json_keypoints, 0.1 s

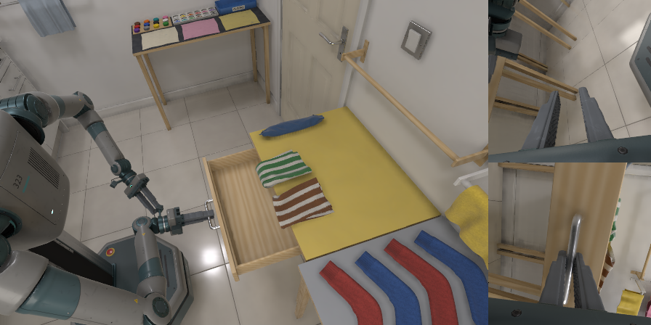R 521 -15 683, 98 0 -21, 21 0 98, 12. L 281 152 595, 40 -79 -46, -74 1 -67, 30. Base. Camera 582 -583 1641, 12 63 -77, 95 -29 -9
{"right": {"points": [403.7, -14.6, 707.9, 517.8, -14.9, 667.5, 524.4, -14.9, 698.5]}, "left": {"points": [232.0, 247.0, 650.0, 262.1, 152.4, 578.1, 299.1, 151.9, 611.6]}, "base": [0.0, 0.0, 0.000]}

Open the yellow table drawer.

{"right": {"points": [395.3, -16.1, 707.7, 510.7, -16.2, 673.3, 514.8, -16.2, 692.9]}, "left": {"points": [232.1, 246.9, 650.2, 262.0, 152.3, 578.2, 299.1, 151.7, 611.7]}, "base": [0.2, 0.0, 0.000]}
